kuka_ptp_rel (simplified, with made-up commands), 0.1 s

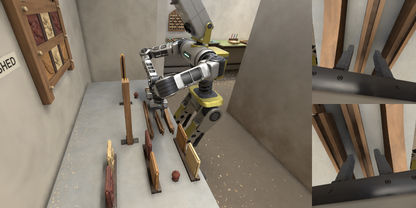R joints 75 26 -113 116 64 -71 7, 296 -68 49, -1 0 -100, -100 -1 1, 44. L joints 83 23 -121 117 66 -64 11, 295 71 50, 0 0 -100, 100 1 0, 44. Torso joints 386. Base. Camera 508 930 695, -19 -83 -53, -98 21 3

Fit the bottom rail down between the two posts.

R: PTP_REL {A1 -0.76, A2 -0.23, A3 -0.37, A4 -0.81, A5 -0.76, A6 0.51, A7 -0.09}
L: PTP_REL {A1 -0.74, A2 -0.21, A3 -0.31, A4 -0.78, A5 -0.66, A6 0.42, A7 -0.07}
